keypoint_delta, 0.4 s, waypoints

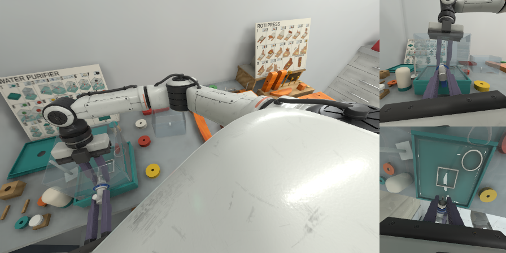R -307 478 177, 2 96 -29, 93 9 35, 25. L -286 480 123, -35 0 94, 93 -15 34, 23. Base. Head -49 49. Camera 570, 0 75 66, 100 0 0

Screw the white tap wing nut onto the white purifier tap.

R500499500523503509477499491 L501499500470521489521483508 B500500500
